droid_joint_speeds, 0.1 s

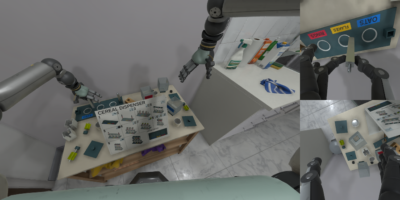R joints 139 30 -135 89 -75 41 47, 571 -273 390, 0 0 -100, 0 100 0, 126, tips 0 -75 145, 23 74 147, 0 74 147, -23 74 147. L joints 82 51 -83 69 -76 -8 14, 659 417 158, 23 -1 -97, 4 100 0, 12, tips 0 16 145, 23 -78 145, 0 -14 146, -23 -78 145. Torso joints 734. Base. Head -3 48. Camera 134 -4 708, 66 -4 -75, -6 -100 0

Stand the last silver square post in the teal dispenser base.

[0.00, 0.00, 0.00, -0.01, 0.00, 0.00, 0.00, 0.00, 0.000, 0.000, 0.000, 0.000, 0.000, 0.000, 0.000, 0.000, 0.000, 0.000, 0.000, 0.000, -0.04, 0.22, 0.04, -0.26, 0.04, -0.02, 0.05, 1.00, 0.000, 0.000, 0.000, 0.000, 0.000, 0.000, 0.000, 0.000, 0.000, 0.000, 0.000, 0.000, 0.000, 0.000, 0.000, 0.00, 0.00, 0.00]
